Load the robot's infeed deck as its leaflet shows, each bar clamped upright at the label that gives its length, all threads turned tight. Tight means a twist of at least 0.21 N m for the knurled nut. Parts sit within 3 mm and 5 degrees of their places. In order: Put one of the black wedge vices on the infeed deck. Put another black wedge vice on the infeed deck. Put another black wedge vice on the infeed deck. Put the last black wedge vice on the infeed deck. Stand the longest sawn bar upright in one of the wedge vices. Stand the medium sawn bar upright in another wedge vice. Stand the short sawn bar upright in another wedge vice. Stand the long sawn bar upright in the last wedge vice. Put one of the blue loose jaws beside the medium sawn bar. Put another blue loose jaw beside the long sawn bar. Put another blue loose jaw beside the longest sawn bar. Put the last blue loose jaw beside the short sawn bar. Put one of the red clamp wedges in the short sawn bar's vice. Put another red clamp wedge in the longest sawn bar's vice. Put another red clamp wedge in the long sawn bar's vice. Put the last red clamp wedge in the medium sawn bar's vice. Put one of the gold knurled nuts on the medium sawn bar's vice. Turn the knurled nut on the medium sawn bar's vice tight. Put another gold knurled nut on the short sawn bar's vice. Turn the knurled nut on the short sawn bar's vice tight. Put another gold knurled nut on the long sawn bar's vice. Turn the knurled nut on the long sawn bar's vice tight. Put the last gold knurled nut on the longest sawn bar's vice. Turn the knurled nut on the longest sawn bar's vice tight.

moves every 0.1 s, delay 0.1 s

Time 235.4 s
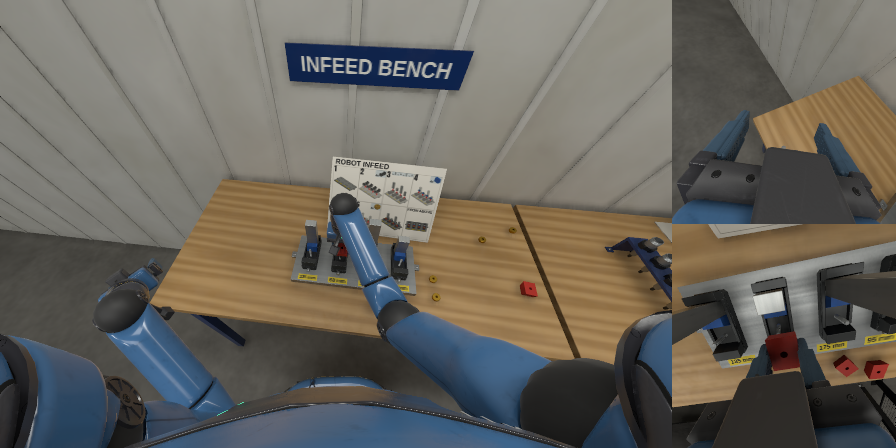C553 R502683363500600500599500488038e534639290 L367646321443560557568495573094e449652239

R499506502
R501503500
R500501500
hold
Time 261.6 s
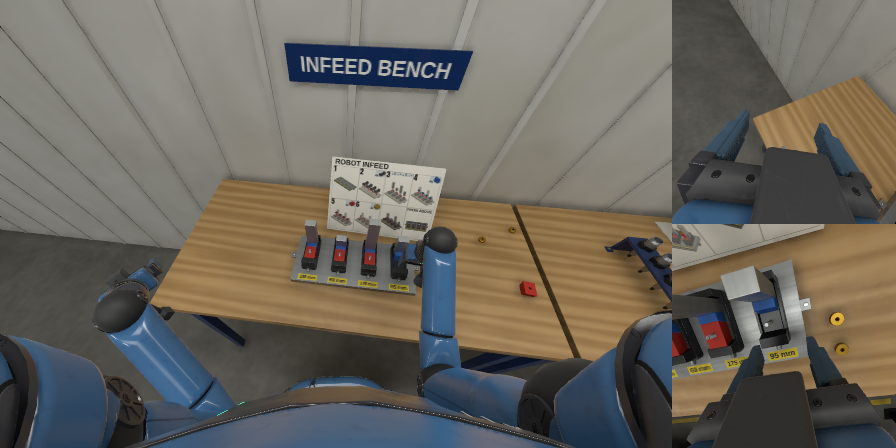C553 R564684348496597523598508483062e553651261 L367646321443560557568495573094e448652239

R565508489504502499500
R565507489503502499500
R565505489504502498500
R566504489504502497500
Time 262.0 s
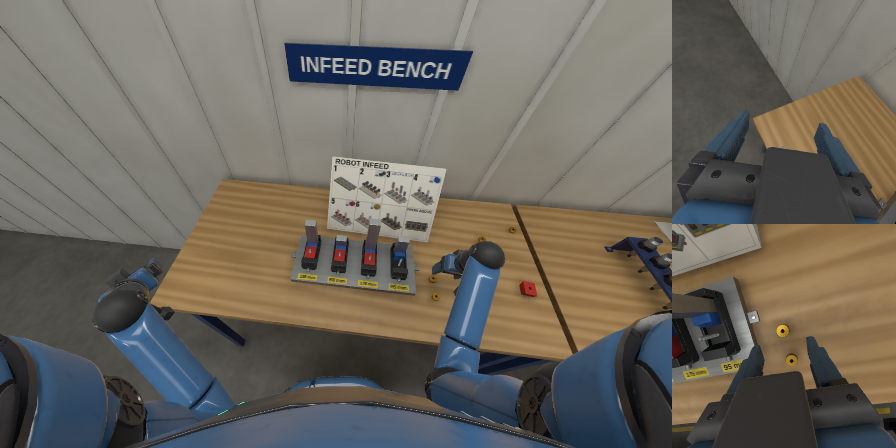C553 R592687344497596528598509481062e557651259 L367646321443560557568495573094e448652239

R566503489504502497500
R566503489504502497500
R567503489504503497500
R566503489503503496500
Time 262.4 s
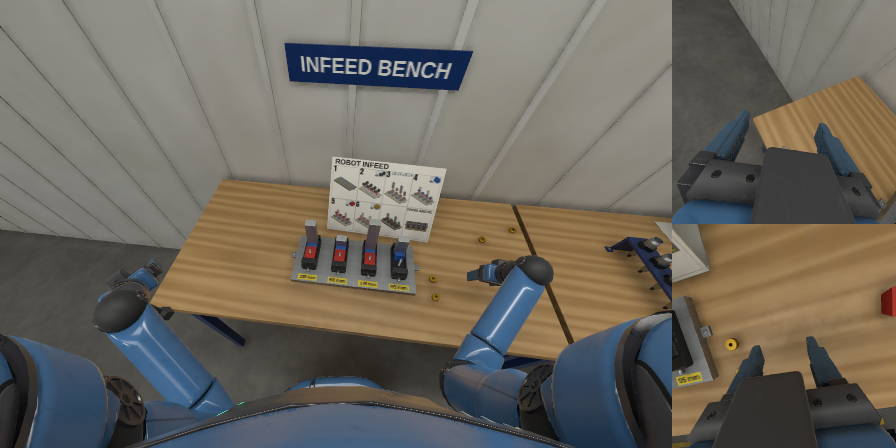C553 R621688339501594535598507479062e565650261 L367646321444560557568495573094e448652239

R566503489503502496500
R566502489503502496500
R565503490502502496500
R559505492502502496500
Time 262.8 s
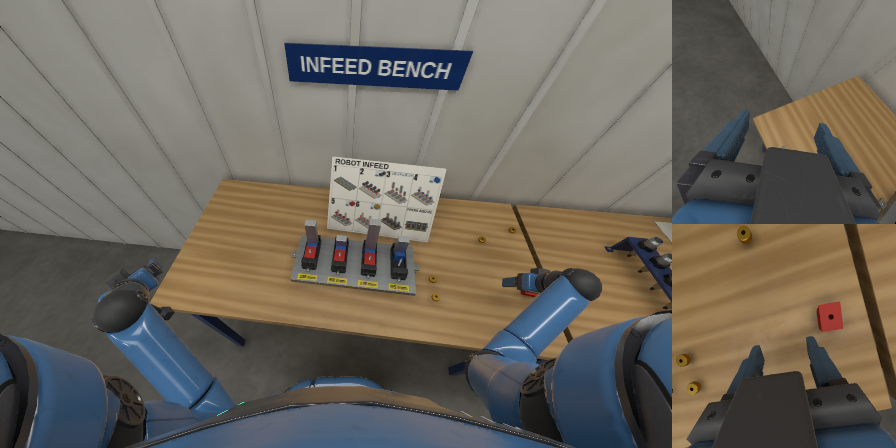C553 R649690334506592539597503476062e578646266 L367646321443560557568495573094e448652239

R546508495
R531511499501501498500
R517509502
R506506502
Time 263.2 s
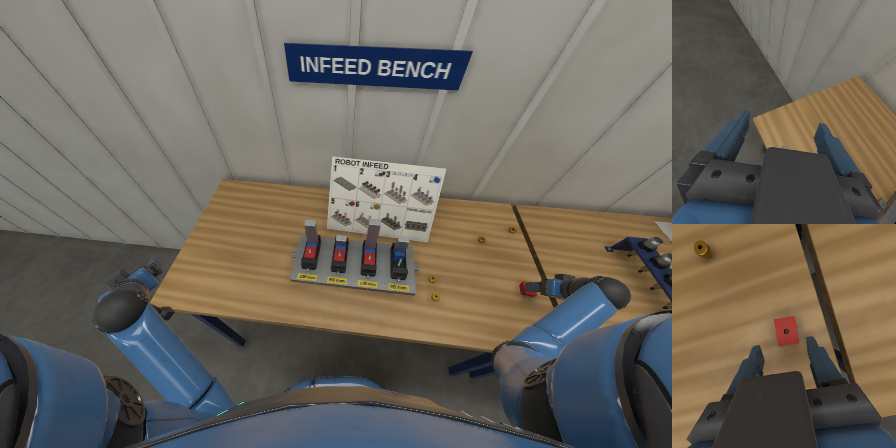C553 R667694333509591541597501475062e591640269 L367646321443560557568495573094e448652239

R501503502
R500502501500500499500
hold
R500500500
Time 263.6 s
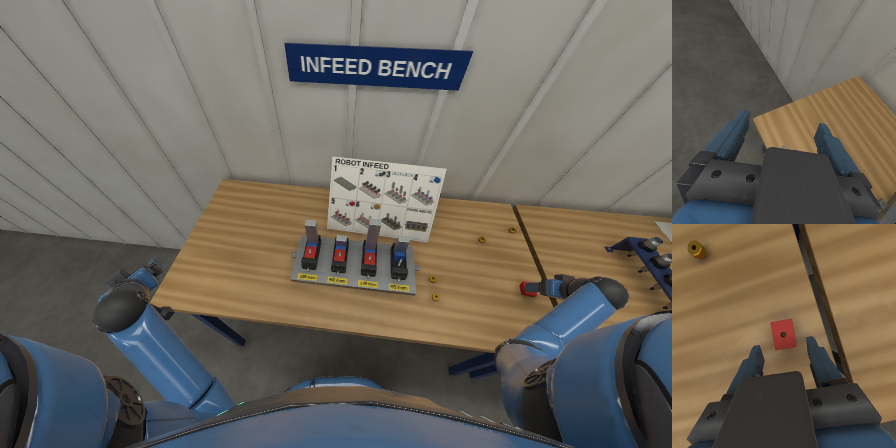C553 R668695333510591541597500475062e592639270 L367646321443560557568495573094e448652239

hold
hold
R500503501
R500508503
R501514505
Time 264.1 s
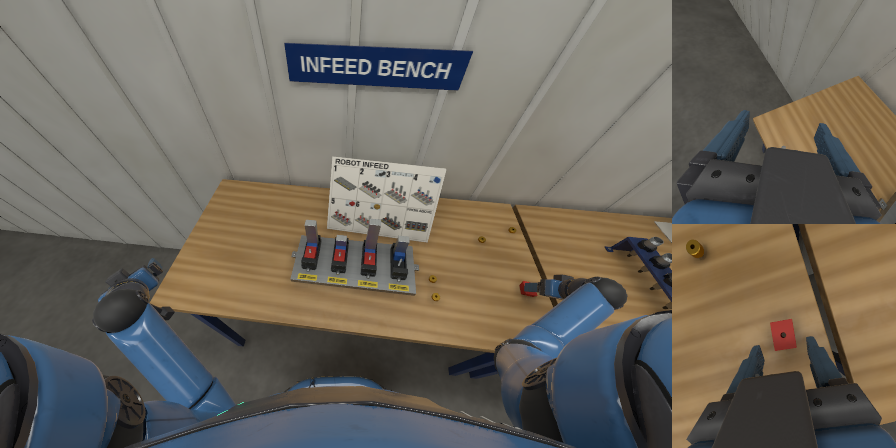C553 R668696334511591541597500475062e592639270 L367646321443560557568495573094e448652239

R502519507
R502519508
R501515507
R501510504
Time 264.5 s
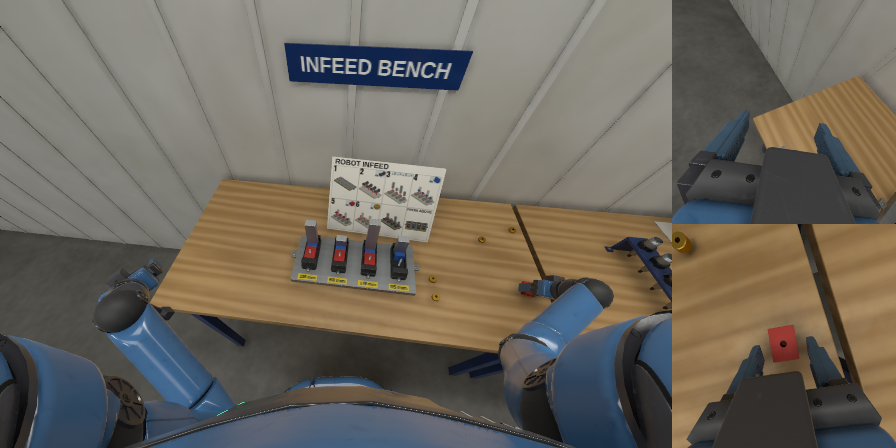C553 R668704337510591541597500475062e594638272 L367646321443560557568495573094e448652239

R501505502
hold
hold
R500500500500501500460
R500500500500500500460
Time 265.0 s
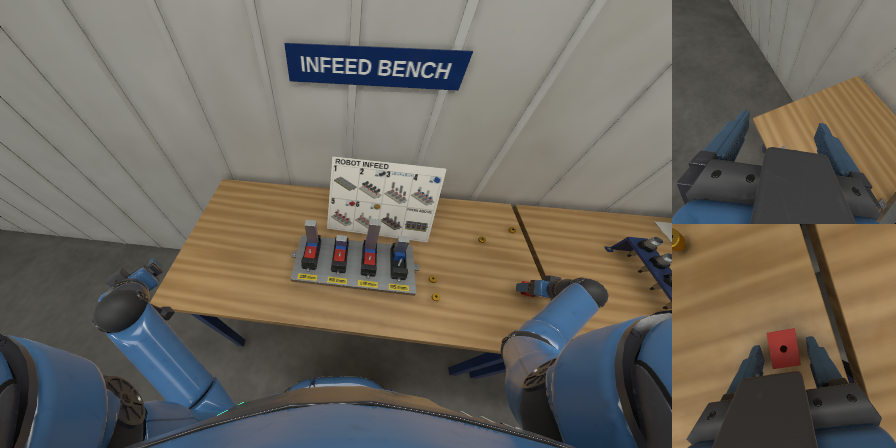C553 R669706338510591541597500475062e596636273 L367646321443560557568495573094e448652239

R500500500500500500460
hold
R500500500500500500460
R499499500500500500460
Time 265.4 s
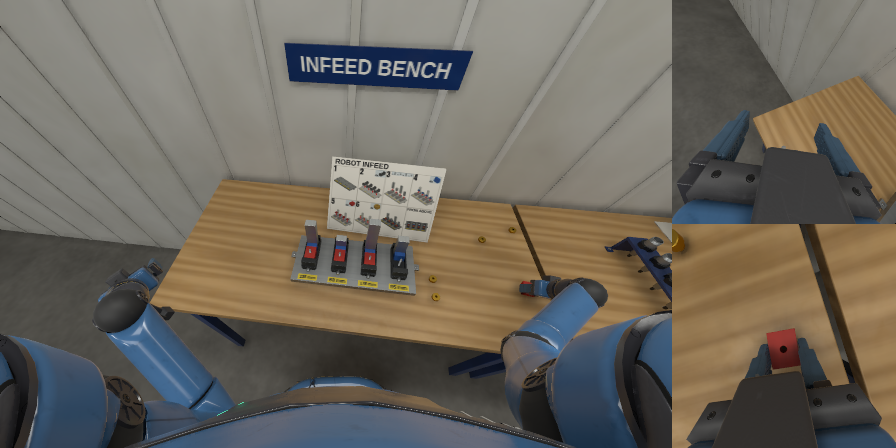C553 R669706338511591541597500474038e595636273 L367646321443560557568495573094e448652239

hold
hold
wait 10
R501495499
R500490499
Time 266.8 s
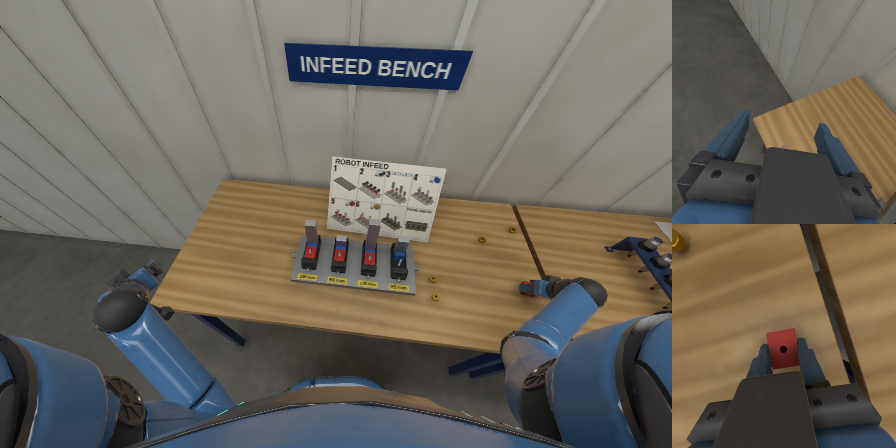C553 R668706338511591541597500474038e595637273 L367646321443560557568495573094e448652239

R498480500
R493472501
R480473504500499500500
R465480506499498500500
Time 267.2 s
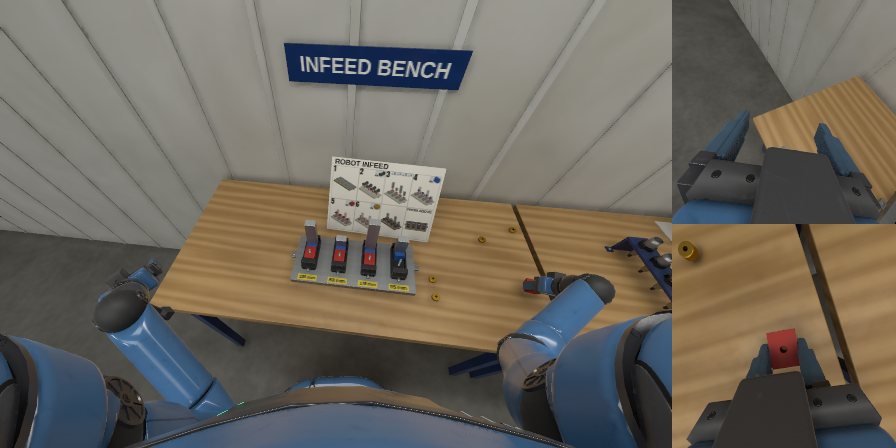C553 R667699338511591541597500474038e593638272 L367646321443560557568495573094e448652239

R451485509499497501500
R440488511499496501500
R435490511499496501500
R434490511499496500500
